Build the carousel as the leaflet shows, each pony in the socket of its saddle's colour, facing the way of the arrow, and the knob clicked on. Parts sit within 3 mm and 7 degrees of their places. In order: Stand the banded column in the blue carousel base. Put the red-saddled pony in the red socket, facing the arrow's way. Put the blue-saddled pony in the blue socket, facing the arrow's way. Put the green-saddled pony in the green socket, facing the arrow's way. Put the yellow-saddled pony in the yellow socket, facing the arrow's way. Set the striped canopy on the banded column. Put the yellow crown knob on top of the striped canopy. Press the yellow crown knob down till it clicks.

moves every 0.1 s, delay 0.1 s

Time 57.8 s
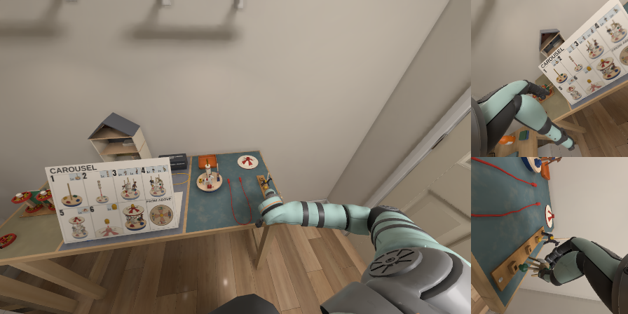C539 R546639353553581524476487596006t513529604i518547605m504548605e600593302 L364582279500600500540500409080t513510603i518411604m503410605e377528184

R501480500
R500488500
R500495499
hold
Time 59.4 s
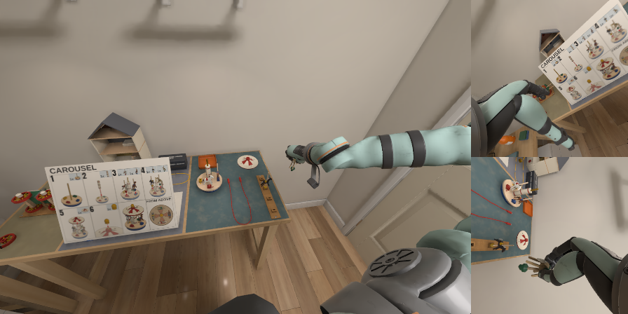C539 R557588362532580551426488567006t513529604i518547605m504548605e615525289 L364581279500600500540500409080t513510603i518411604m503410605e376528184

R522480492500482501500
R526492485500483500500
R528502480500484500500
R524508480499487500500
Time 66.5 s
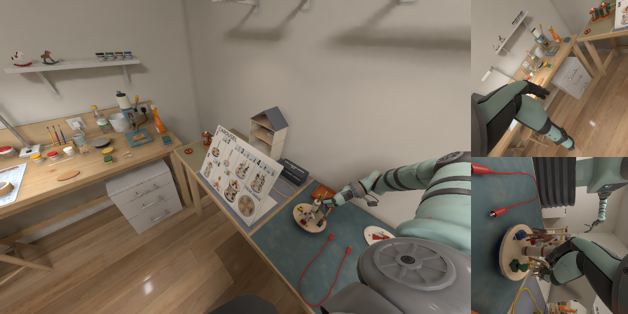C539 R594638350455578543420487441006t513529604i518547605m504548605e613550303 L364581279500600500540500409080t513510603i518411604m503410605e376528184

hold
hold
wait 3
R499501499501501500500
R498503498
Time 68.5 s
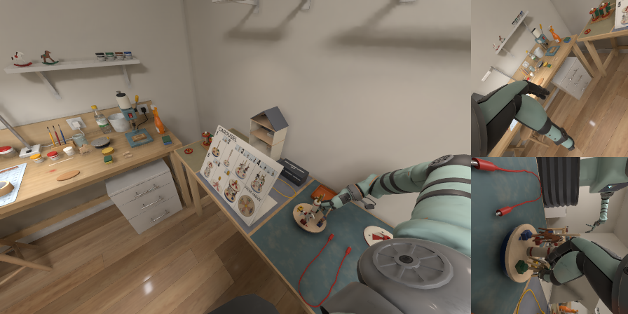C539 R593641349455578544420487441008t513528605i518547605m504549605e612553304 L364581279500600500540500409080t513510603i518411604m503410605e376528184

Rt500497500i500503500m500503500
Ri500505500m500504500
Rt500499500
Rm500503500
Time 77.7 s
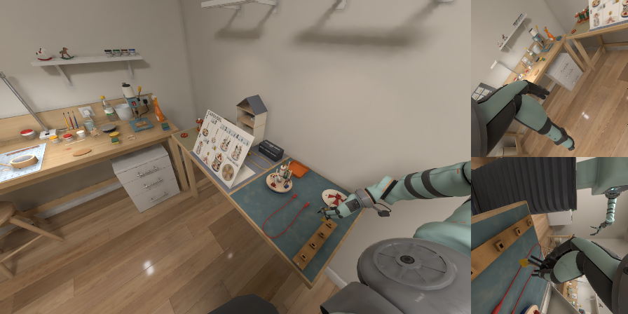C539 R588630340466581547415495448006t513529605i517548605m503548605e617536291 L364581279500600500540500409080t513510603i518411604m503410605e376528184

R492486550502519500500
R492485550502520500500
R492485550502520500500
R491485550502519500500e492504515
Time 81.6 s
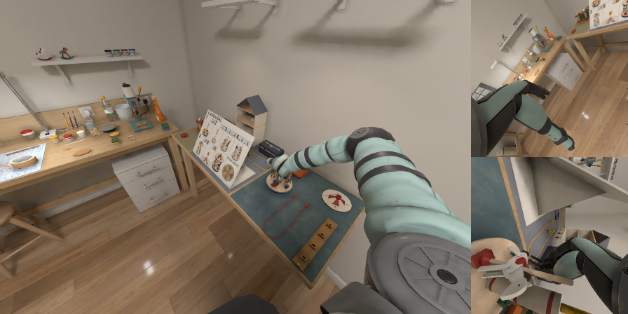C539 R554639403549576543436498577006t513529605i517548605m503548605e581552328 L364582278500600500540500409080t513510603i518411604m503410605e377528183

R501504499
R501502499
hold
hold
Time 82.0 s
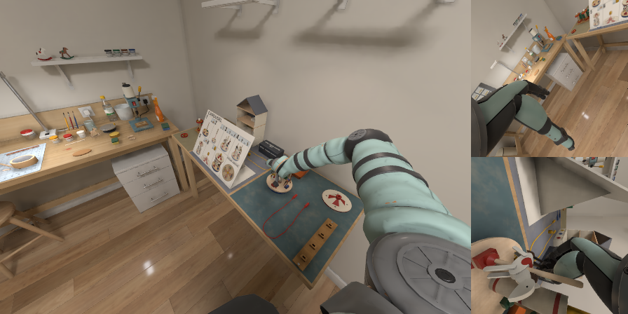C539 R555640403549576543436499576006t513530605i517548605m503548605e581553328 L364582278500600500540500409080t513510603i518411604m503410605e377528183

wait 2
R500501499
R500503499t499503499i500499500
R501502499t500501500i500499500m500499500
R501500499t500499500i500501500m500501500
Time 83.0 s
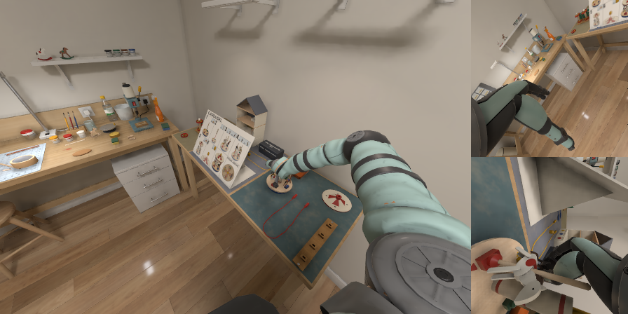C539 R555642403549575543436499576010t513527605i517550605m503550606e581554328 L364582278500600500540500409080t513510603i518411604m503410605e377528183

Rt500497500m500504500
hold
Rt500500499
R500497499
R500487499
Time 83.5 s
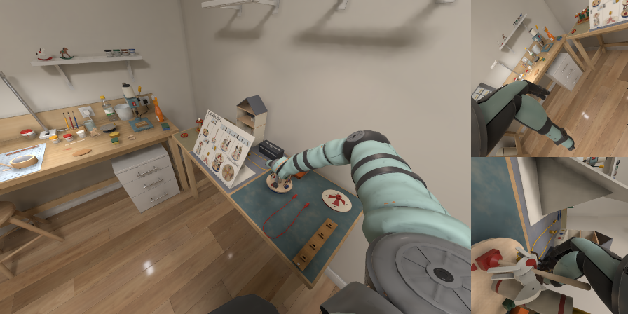C539 R555642403549576543436499576017t513524605i517553605m503554606e581554328 L364582278500600500540500409080t513510603i518411604m503410605e377528183

R501476499e503482499
R501470499e504479498
R501469500t500497500i500504500m500503499e506480496
R502469503500502501500t500491500i500509500m500509499e503480497
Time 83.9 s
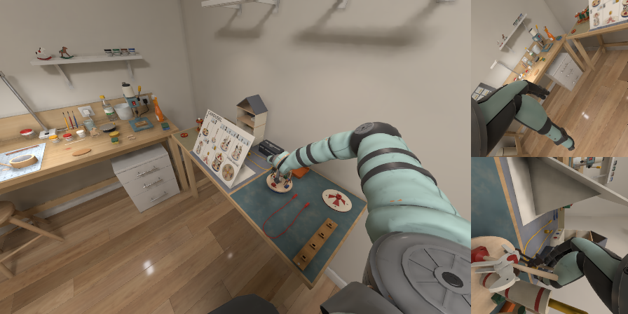C539 R555631403549575543436498576017t513525604i517553605m503554606e583545326 L364582278500600500540500409080t513510603i518411604m503410605e377528183

R504471507499504502500m500508500
R508470516497508503500
R513471522496513505500e493489501
R518479516496515507500
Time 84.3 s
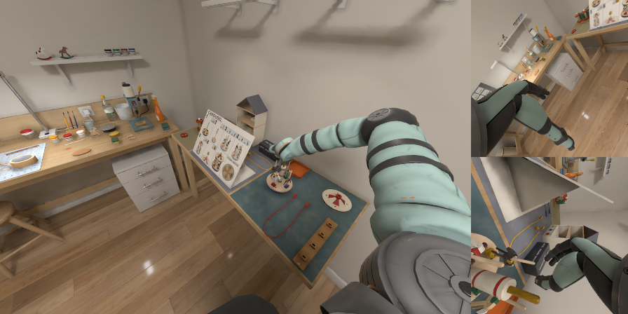C539 R557620407550578538441498581032t513517604i517562605m503562605e583539326 L364581278500600500540500409080t513510603i518411604m503410605e377528183

R524489507496515508500
R529500494496515508500
R533509483497516508500
R536513478497516508500
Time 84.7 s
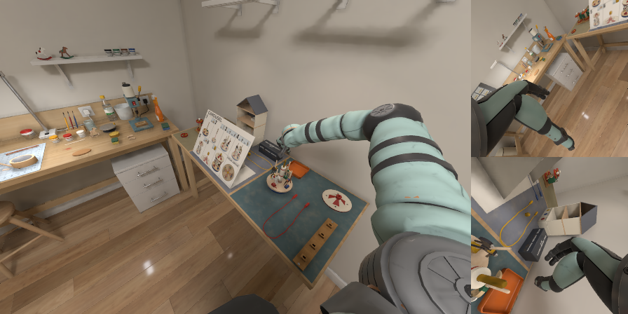C539 R566616410547586521461498592034t513516604i517562605m503562605e584537325 L364582278500600500540500409080t513510603i518411604m503410605e377528183

R536513478498516508500
R535513478498516508500
R535513478498515508500
R535514477499515509500
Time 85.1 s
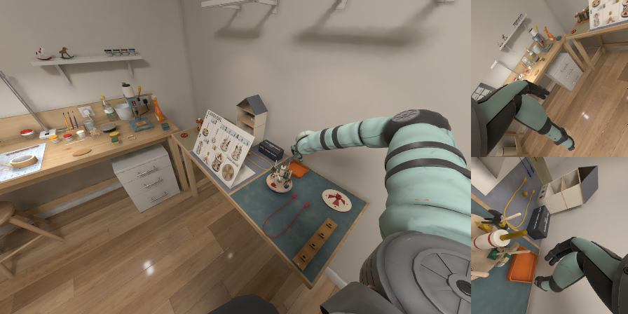C539 R582622401539592507486498599034t513516604i517562605m503562605e593538320 L364581278500600500540500409080t513510603i518411604m503410605e377528183

R536513477500516509500e515500488
R536513477500515508500
R535513477500515508500
R535514476501516509500
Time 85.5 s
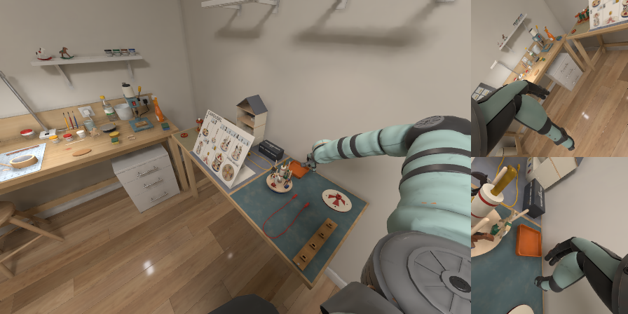C539 R597629391527596499509499600034t513516604i517562605m503562605e601539314 L364581278500600500540500409080t513510603i518411604m503410605e377528183

R536514476502516509500
R536513477502515508500
R535513477502515508500
R535513477503515508500
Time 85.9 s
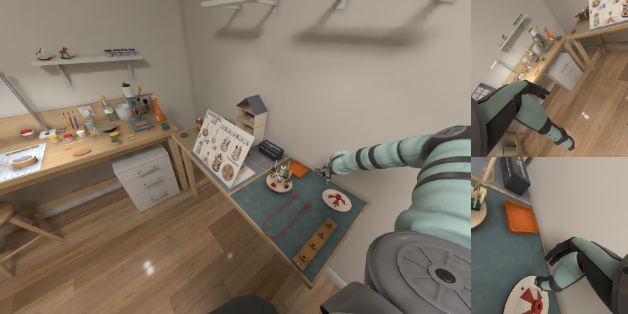C539 R615637379511599496536500593034t513516604i517562605m503562605e608541307 L364581278500600500540500409080t513510603i518411604m503410605e377528183

R533512477504514507500
R526509481503511505500
R519506487502508504500
R509503493501505502500
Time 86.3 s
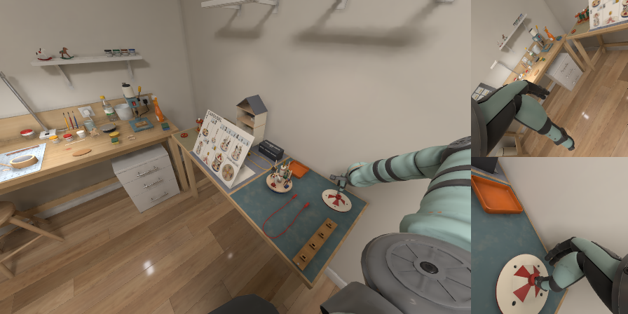C539 R626642371502600499552500585034t513516604i517562605m503562605e611543303 L364581278500600500540500409080t513510603i518411604m503410605e376528184

hold
hold
hold
R500498499
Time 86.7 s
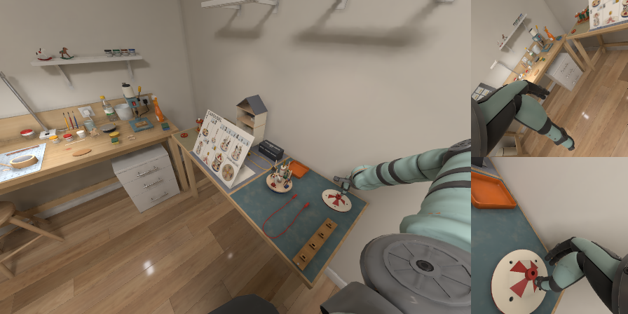C539 R629643370500600500556500583034t513516604i517562605m503562605e612543303 L364582279500600500540500409080t513510603i518411604m503410605e376528184

hold
hold
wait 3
R499498499
hold
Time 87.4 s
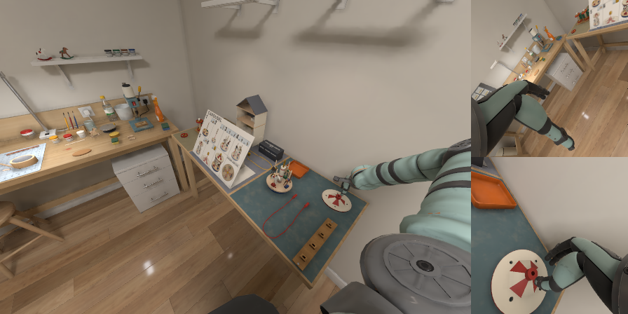C539 R629643370500600500556500583034t513516604i517562605m503562605e612543303 L364582279500600500540500409080t513510603i518411604m503410605e376528184

hold
hold
R500511499
R500524499500499500500
R501525499
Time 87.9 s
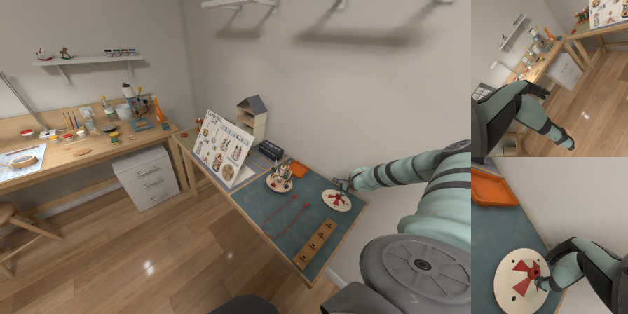C539 R628647370500600500556500583034t513516604i517562605m503562605e611545304 L364582279500600500540500409080t513510603i518411604m503410605e377528184

R501519499
R500509499501500500500
hold
R500498498
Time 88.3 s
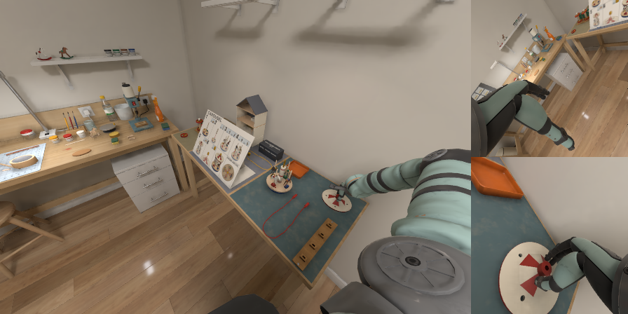C539 R628655370500600500555500584034t513516604i517562605m503562605e610552306 L364581278500600500540500409080t513510603i518411604m503410605e376528183

Rt500503500i500498500m500497500
Rt500505500i500496500m500495500
R500499500i500496500m500495500
Rt500504500i500496500m500495500
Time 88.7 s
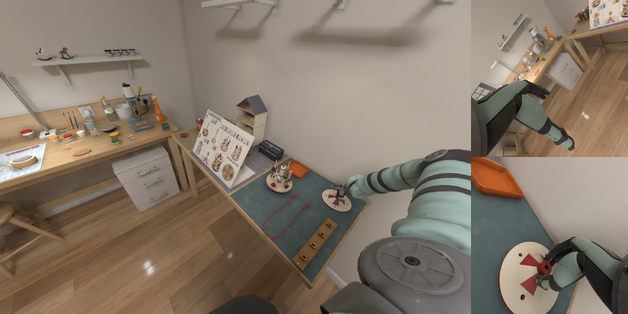C539 R629655370500600500555500584026t513520604i517559605m503558605e610552306 L364582279500600500540500409080t513510603i518411604m503410605e376528184

Rt500503500i500496500m500495500
Rt500503500i500496500m500495500
Rt500503500i500496500m500494500
Rt500498500i500496500m500494499
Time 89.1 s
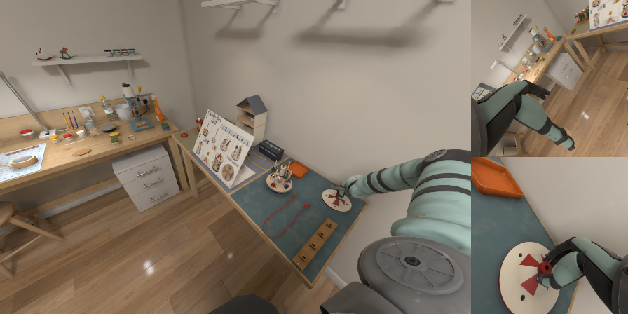C539 R629655370500600500555500584020t513522604i517556605m503554606e610552306 L364581278500600500540500409080t513510603i518411604m503410605e376528184

Ri500501500m500494499
Rt500499500i500501500m500494499
Rt500501500i501500500m500499500
Rt500506499i500496499
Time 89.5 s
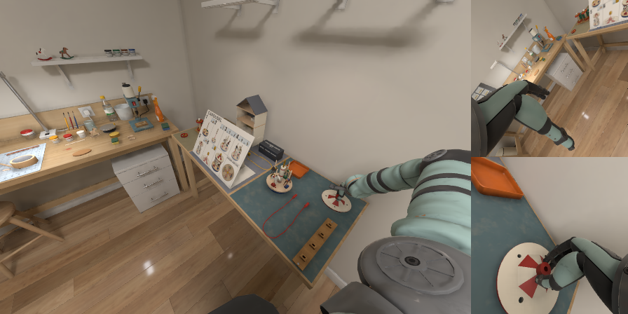C539 R629655370500600500555500584021t513519604i517555605m503549606e610552306 L364582279500600500540500409080t513510603i518411604m503410605e376528184

Rt500507499m501500499
Rm501499499
R500498499t500505499i500498500
R500492499m500497499
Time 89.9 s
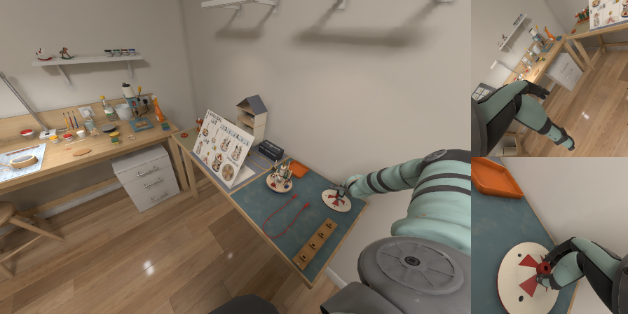C539 R629655370500600500555500584018t513521604i518553605m504551605e610552306 L364581279500600500540500409080t513510603i518411604m503410605e377528184

R500486499e500488499 Le501500500
R500482499
R500481499i500496499m500499500
R500487499
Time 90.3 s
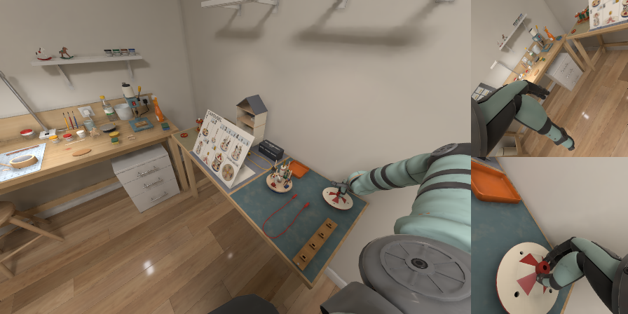C539 R628649370500600500555500584017t513522604i518553605m503549605e610548305 L364581278500600500540500409080t513510603i518411604m503410605e377528183

R500494499
R500498499
hold
R499497499500499500500
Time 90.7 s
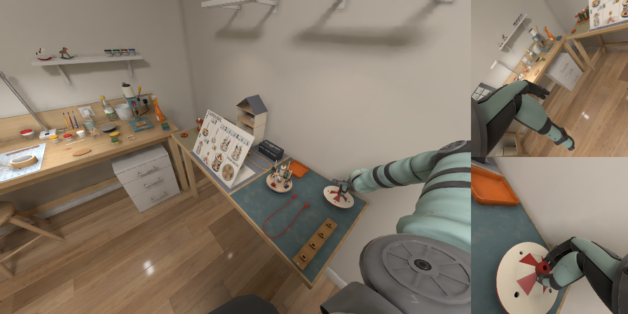C539 R628647370500600500555500584017t513522604i518553605m503549605e611545305 L364581279500600500540500409080t513510603i518411604m503410605e376528184

R493489499500495500500
R485480499500490500500
R476470499500485500500
R470463499500481501500
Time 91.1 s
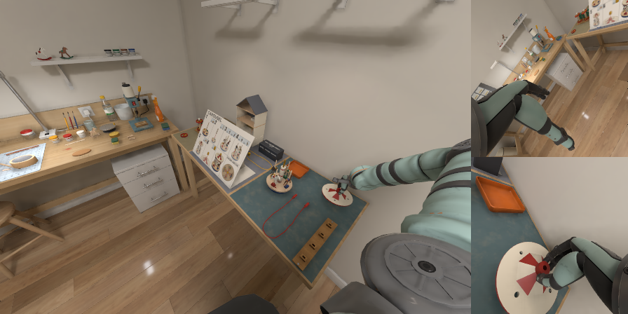C539 R622639370500600500542500591017t513522604i518553605m503549605e613540300 L364581278500600500540500409080t513510603i518411604m503410605e376528183

R467461499500479501500
R467461500500479501500
R467460500500479501500
R466460500500478501500
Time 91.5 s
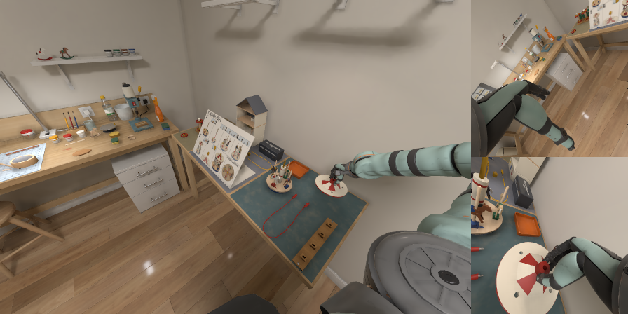C539 R608622370500600500512500599017t513522604i518553605m503549605e617533290 L364581279500600500540500409080t513510603i518411604m503410605e377528184

R465462502500477501500t501504500
R463463505500477501500
R459468512500476501500
R457475518500475501500
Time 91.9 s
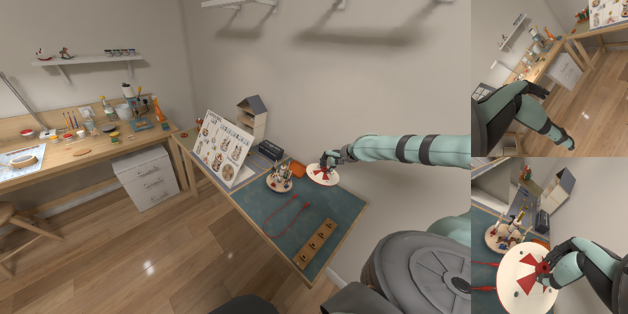C539 R591607374499600500476500597017t513522605i518553605m503549605e617531289 L364581279500600500540500409080t513510603i518411604m503410605e376528184

R457483524500475501500
R458490528500476501500
R459494530500478501500e474503540
R462497530500480501500
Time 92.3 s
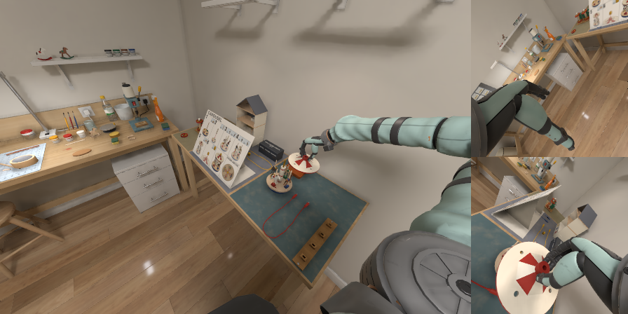C539 R575603384498600499446500584017t513522605i518553605m503549605e612532299 L364581279500600500540500409080t513510603i518411604m503410605e377528184

R468501525501483501500
R476507517501487501500
R486511509501492500500
R495513503e496516508
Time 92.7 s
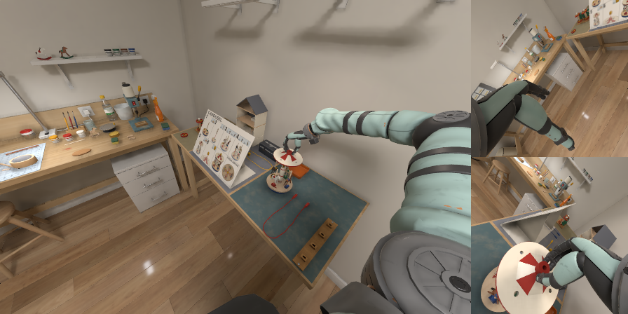C539 R562606394498600498427500569017t513522605i518553605m503549605e600537314 L364581278500600500540500409080t513510603i518411604m503410605e377528183

R499508500e499510504
R501502499500500500500e499504502
Re499501501
hold
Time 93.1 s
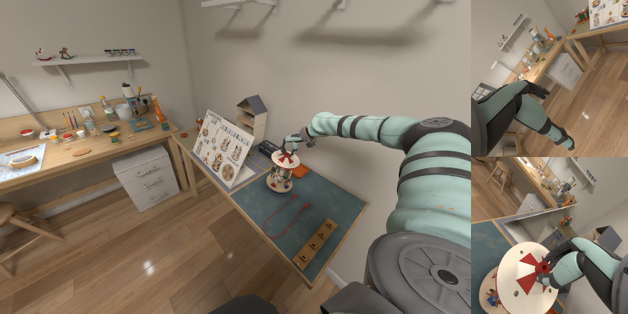C539 R561609395498600498427500568017t513522605i518553605m503549605e599540315 L364581278500600500540500409080t513510603i518411604m503410605e377528183

hold
R500498499500500499500
R500499499499499498500
R500500499
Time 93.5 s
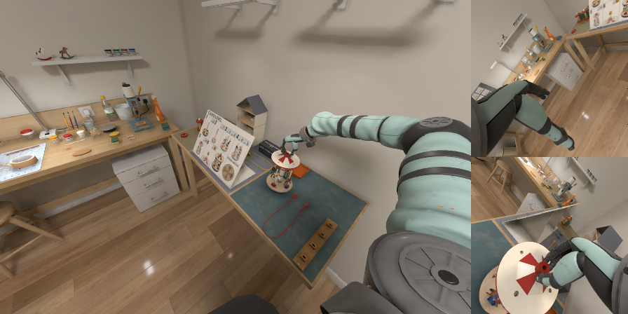C539 R561609395499600498427501568017t513522605i518553605m503549605e599540315 L364582278500600500540500409080t513510603i518411604m503410605e377528183

R500501499500499499500e500504500
R500503499e500507502
R500506498
R500512498
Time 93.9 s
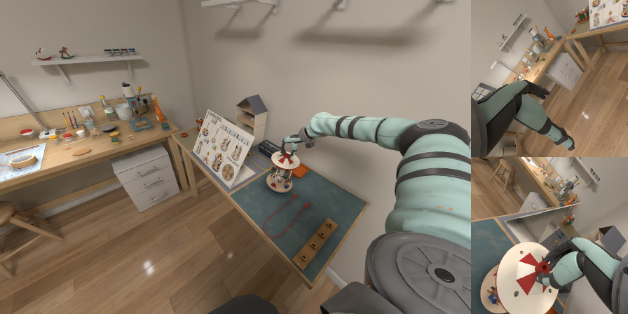C539 R561611395501600498426502567017t513522605i518553605m503549605e599542316 L364581278500600500540500409080t513510603i518411604m503410605e377528183

R500517499
R501515499
R500511499
R500508499
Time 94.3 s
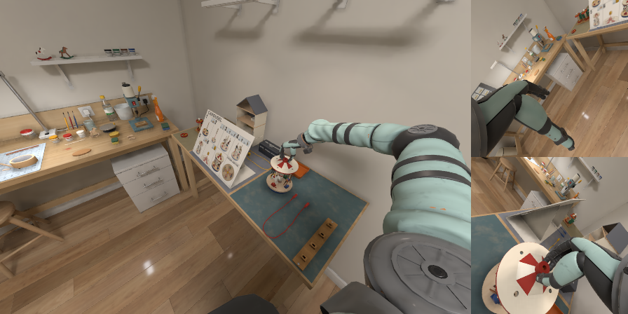C539 R561618395500600497426502567017t513522605i518553605m503549605e598545317 L364581278500600500540500409080t513510603i518411604m503410605e377528183

R500506499
hold
Re500503500
hold
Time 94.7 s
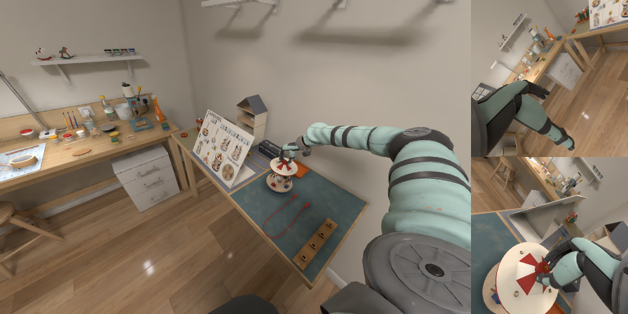C539 R561620395500600498426502567017t513521605i518553605m503549605e598547318 L364581278500600500540500409080t513510603i518411604m503410605e377528183

hold
R500499499
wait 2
Rt502504499m500500501
Rt501501500i500502501m500503501
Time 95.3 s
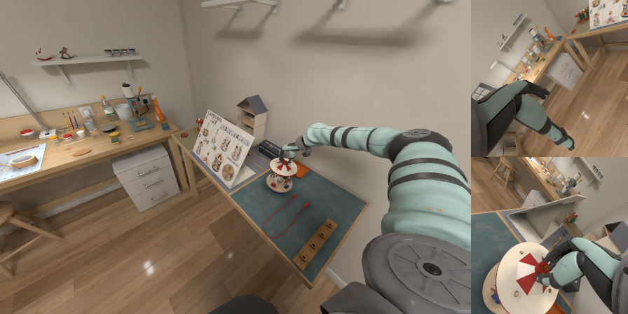C539 R561621395500600498426502567017t513521605i518553605m503549605e598548317 L364582278500600500540500409080t513510603i518411604m503410605e377528183

Rt501491501i500514502m500509502
Rt500479501i501529501m501522502
Rt499473499i501528499m502533500
Rt499478498i502523497
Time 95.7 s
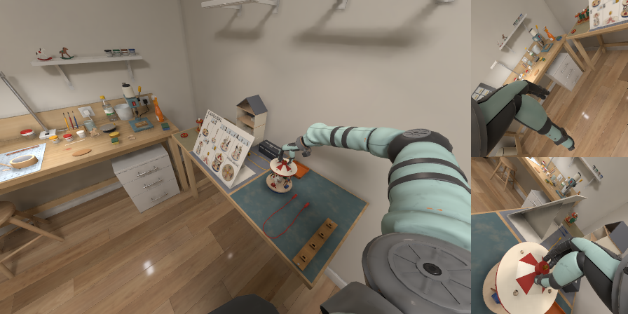C539 R561621395500600498426502567035t514514606i518566608m503558607e598548317 L364582278500600500540500409080t513510603i518411604m503410605e377528183

Rt499486498
Rt500492498m501511498
Ri500504499
hold
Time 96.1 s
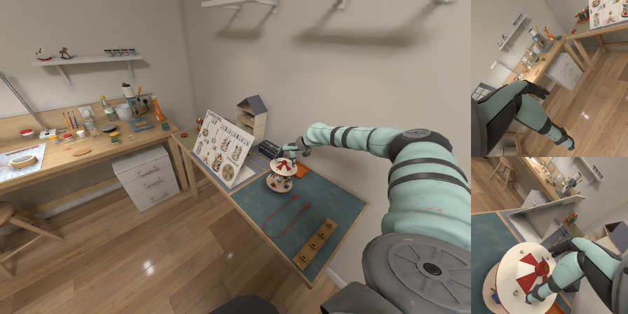C539 R561621395500600498426502567081t513492604i520587605m505585606e598548317 L364582278500600500540500409080t513510603i518411604m503410605e377528183

hold
hold
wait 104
R500488498
R500477498
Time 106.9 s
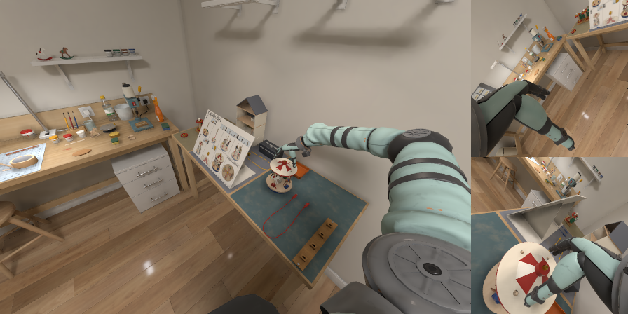C539 R561621395500600498426502567081t513490603i520589604m506590605e598548317 L364582278500600500540500409080t513510603i518411604m503410605e377528183

R501475499
R500479499
R500487499
hold
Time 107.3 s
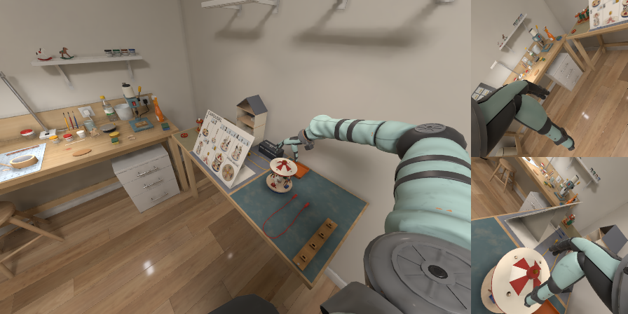C539 R561611395501600498426502567081t513490603i520589604m506590605e599543316 L364582278500600500540500409080t513510603i518411604m503410605e377528183

R500498499499500500500
hold
hold
hold
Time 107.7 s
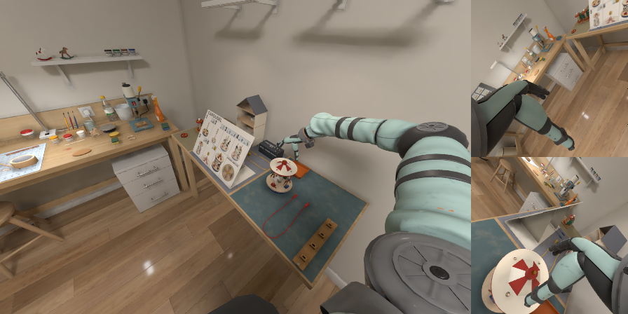C539 R561610395501600497426503567081t513490603i520589604m506590605e599543316 L364582278500600500540500409080t513510603i518411604m503410605e377528183

hold
hold
R501498499
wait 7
B503501499
B510502496
B520505491
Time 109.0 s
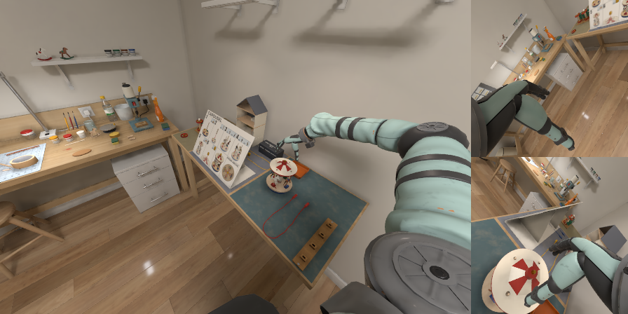C539 R561610395501600497426502567081t513490603i520589604m506590605e599543316 L364581278500600500540500409080t513510603i518411604m503410605e376528184

B530507487
B539509484
B547510481
B553512478
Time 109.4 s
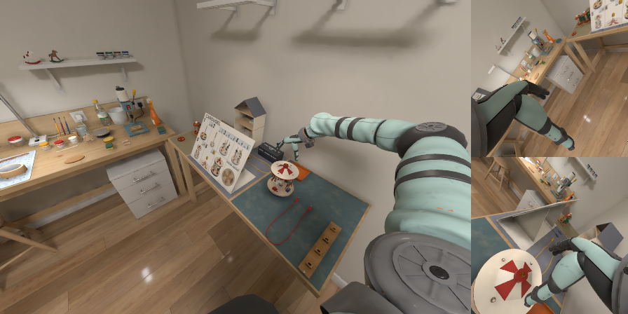C539 R561610395500600497426502567081t513490603i520589604m506590605e598543318 L364581279500600500540501409080t513510603i518411604m503410605e375528185

B558513476
B561513474
B563513474
B563514474
